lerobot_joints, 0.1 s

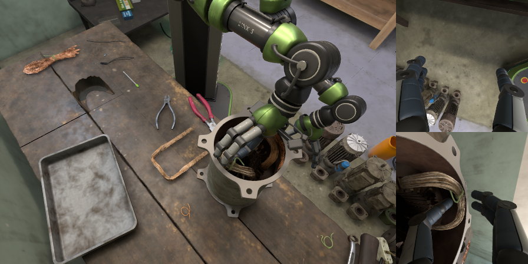R joints -50 59 34 -25 -90 97, 649 193 971, 65 -62 -43, 24 -36 90, 34, tips 0 -26 146, 12 25 147, -12 25 147. L joints 44 10 74 26 -110 11, 446 459 665, 37 -5 -93, -48 -86 -15, 126, tips 0 75 145, 12 -74 147, -12 -74 147. Torso joints 576. Camera 845 159 1403, -50 -7 -87, -17 99 1
{"right_j1.pos": -50.3, "right_j2.pos": 58.5, "right_j3.pos": 33.9, "right_j4.pos": -25.0, "right_j5.pos": -90.0, "right_j6.pos": 96.8, "right_grip.pos": 27, "right_thumb_x.pos": 0.0, "right_thumb_y.pos": -26.4, "right_thumb_z.pos": 145.7, "right_index_x.pos": 11.5, "right_index_y.pos": 25.4, "right_index_z.pos": 146.8, "right_middle_x.pos": -11.5, "right_middle_y.pos": 25.0, "right_middle_z.pos": 146.6, "left_j1.pos": 44.5, "left_j2.pos": 10.2, "left_j3.pos": 74.0, "left_j4.pos": 25.7, "left_j5.pos": -110.3, "left_j6.pos": 10.8, "left_grip.pos": 100, "left_thumb_x.pos": 0.0, "left_thumb_y.pos": 75.2, "left_thumb_z.pos": 145.4, "left_index_x.pos": 11.5, "left_index_y.pos": -74.1, "left_index_z.pos": 146.5, "left_middle_x.pos": -11.5, "left_middle_y.pos": -74.1, "left_middle_z.pos": 146.5, "t1.pos": 576.2}

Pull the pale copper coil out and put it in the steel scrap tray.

{"right_j1.pos": -50.0, "right_j2.pos": 58.2, "right_j3.pos": 34.7, "right_j4.pos": -25.0, "right_j5.pos": -90.5, "right_j6.pos": 96.4, "right_grip.pos": 19, "right_thumb_x.pos": 0.0, "right_thumb_y.pos": -20.5, "right_thumb_z.pos": 145.7, "right_index_x.pos": 11.5, "right_index_y.pos": 20.5, "right_index_z.pos": 146.8, "right_middle_x.pos": -11.5, "right_middle_y.pos": 20.5, "right_middle_z.pos": 146.7, "left_j1.pos": 44.4, "left_j2.pos": 10.2, "left_j3.pos": 74.0, "left_j4.pos": 25.7, "left_j5.pos": -110.3, "left_j6.pos": 10.8, "left_grip.pos": 100, "left_thumb_x.pos": 0.0, "left_thumb_y.pos": 75.2, "left_thumb_z.pos": 145.4, "left_index_x.pos": 11.5, "left_index_y.pos": -74.1, "left_index_z.pos": 146.5, "left_middle_x.pos": -11.5, "left_middle_y.pos": -74.1, "left_middle_z.pos": 146.5, "t1.pos": 576.2}
